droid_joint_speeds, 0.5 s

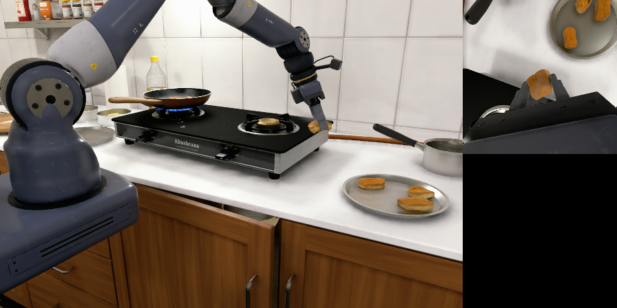R joints 17 57 57 -17 50 -134, 669 -243 1002, 22 -31 -92, -81 -59 0, 44. Torso joints 590. Base. Camera -238 -602 1242, 76 56 -33, 58 -81 -1

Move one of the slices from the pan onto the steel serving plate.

[0.34, 0.46, -0.62, -0.04, 0.12, 0.02, 0.61, 0.000, 0.000, 0.000, 0.000]
